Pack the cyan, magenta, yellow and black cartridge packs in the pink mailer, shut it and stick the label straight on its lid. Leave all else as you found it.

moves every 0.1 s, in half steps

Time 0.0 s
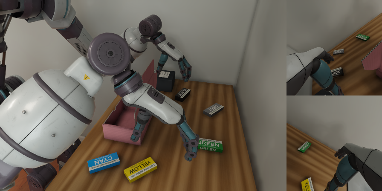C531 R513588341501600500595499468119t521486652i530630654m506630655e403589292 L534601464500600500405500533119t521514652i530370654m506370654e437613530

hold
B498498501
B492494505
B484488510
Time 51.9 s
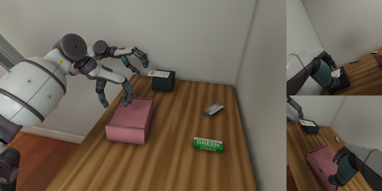C531 R474600406503600501597496523051t521523654i530594655m506593654e392587305 L496605500567570475430571509036t521470654i530414655m506414655e338620501

R501500499 L497544562492466490500
L514536526497482494500
L517524505
hold
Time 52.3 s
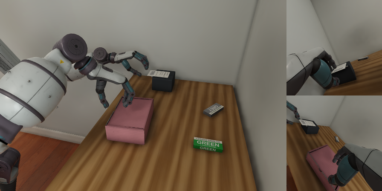C531 R474600406503600501597497523051t521523654i530594655m506593654e392587305 L498610506572567481432573499036t521470654i530414655m506414655e335624494

hold
hold
hold
hold
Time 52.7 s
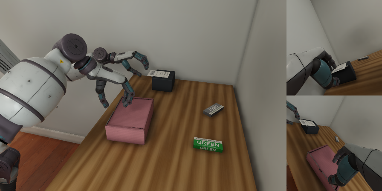C531 R474600406503600501597496523051t521523654i530594655m506593654e392587305 L498610506572567481432573499036t521470654i530414655m506414655e335624494

L520500493t500495500i500504500m500504500
L538500485501502501500t500494500i500505500m500506500e539496490
L547498484t500494500i500505500m500506500
L542500487t500495500i500506500m500506500
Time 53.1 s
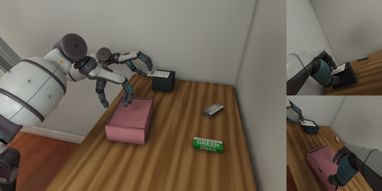C531 R474600406503600501597496522051t521523654i530594655m506593654e392587305 L505610504571567481432573500024t521464654i530419655m506420655e341623493

L529500492t500495500i500506500m500506500
L520500493t500495500i500506500m500506500
L513498498t500495500i500506500m500506500
Lt500495500i500506500m500506500
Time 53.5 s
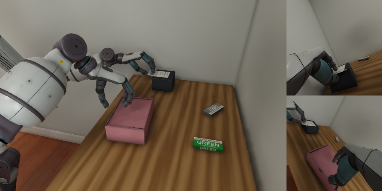C531 R474600406503600501597496523051t521523654i530594655m506593654e392587305 L509610503572567481432573500011t521458654i530427655m506427655e345622492

L503502500t500495500i500506500m500506500
Lt500499499i500506499m500501499
Lt500497499m500503498
Lt500493498m500505498
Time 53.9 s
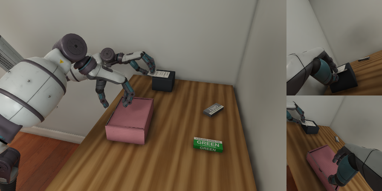C531 R474600406503600501597496523051t521523654i530594655m506593654e392587305 L509610503572567481432573500007t521458654i530433654m506428655e345622492

Lt501491498i500502499
hold
R501500499500498500500t500503500i500498500m500498500 L500504500
R509502490500488500500t500507500i500495500m500495500 L496498502
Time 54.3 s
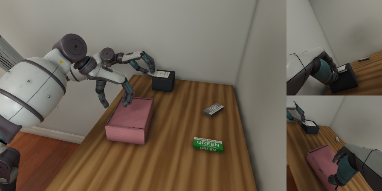C531 R474600406503600501597496524048t521524654i530592655m506592654e392587305 L509610503572567481432573501002t522453653i530433654m506428656e345622492

R519500476499474501500t500510500i500492500m500492500 L487486505t501494498i499503499m500506497
R528500460499460501500t500511500i500490500m500490500 L476462508t500494498i499504498
R530498452499450501500t500506500i500489500m500489500 L465434509t500493498i500505498m500506497
R531500448499446501500t500505500i500495500m500495500 L462414506i500505498m500503499e496500502
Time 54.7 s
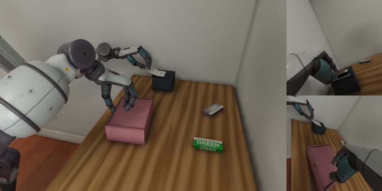C531 R479600398502600500586498551025t522535654i530580655m506580655e392582297 L504601504572567481432573500000t522450652i530434653m505433654e343622493

R536498449499446501500t500501500i500498500m500499500 L464406497t500496499i500503499m500501500e501502496
R537500450499446504500t500505498i500498499m500499499 L469420469i500504499
R536500449499446504500t500502499i500498500m500498500 L474444433500498500500t500494498
R536498449499446501500t500503499i500498500m500499500 L480470406501498499500t501493497i500505498
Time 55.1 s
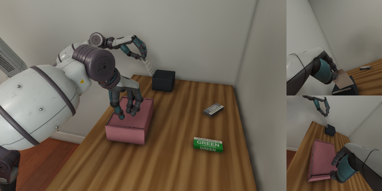C531 R486600388501600498561501579019t522539653i530578654m506578654e394574290 L497586496572567482432573500000t522451652i530435654m505432654e344624489

R536498449499448501500t500506499i500496499m500499499 L486488393t500494498
R529500459499456501500t501510498i500494498m500497499 L489498390t500495499i500503499e486516450
R520500472499468501500t501509498i500495498 L492500390500498500500t500496499e480510477
R509500487500482500500t499495501i500503501m500501501 L489500393501498499500t500494498e480508487
